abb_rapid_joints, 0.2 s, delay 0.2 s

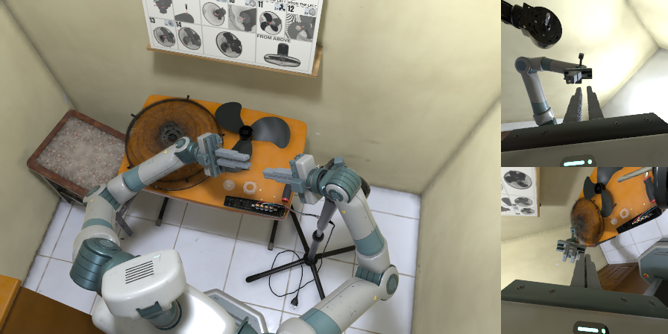R joints 58 24 -28 119 -88 90 104, 525 -3 1069, 2 81 -59, -41 -53 -74, 1. L joints 28 37 -31 111 -19 45 -149, 523 74 1076, 0 -86 50, 50 44 75, 13. Torso joints 627. Base. Camera 29 -257 2259, 37 23 -90, 48 -88 -3
T_ROB_R: MoveAbsJ [58.1,24.0,-27.9,118.6,-87.9,90.2,103.6], vmax, fine, tool0;
T_ROB_R: g_MoveTo 1.4;
T_ROB_L: MoveAbsJ [28.0,37.3,-31.2,110.9,-19.4,45.5,-149.3], vmax, fine, tool0;
T_ROB_L: g_MoveTo 13.0;
Set_torso [627.0];
Set_base [0.0,0.0,0.0];

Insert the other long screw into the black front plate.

T_ROB_R: MoveAbsJ [59.0,22.6,-25.2,116.9,-84.9,87.9,109.0], vmax, fine, tool0;
T_ROB_R: g_MoveTo 3.7;
T_ROB_L: MoveAbsJ [30.3,35.4,-33.9,112.3,-21.2,41.3,-148.4], vmax, fine, tool0;
